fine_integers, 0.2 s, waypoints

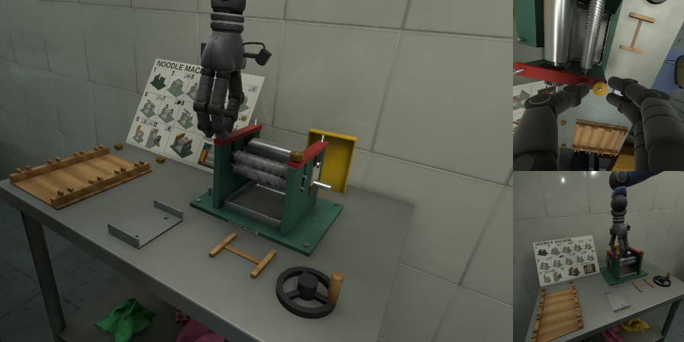R 681 -412 1002, -1 1 -100, -94 35 1, 29, tips 0 -27 176, 15 25 178, -15 25 178. Camera 60 -482 1193, 91 -1 -42, 3 -100 8
68079,-41170,100223,17955,-25766,-136,2901,0,-2668,17614,1517,2474,17772,-1517,2492,17801

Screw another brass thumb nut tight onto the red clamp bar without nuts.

68043,-41140,100245,22912,-21457,-151,2905,0,-2672,17594,1517,2404,17763,-1517,2454,17792
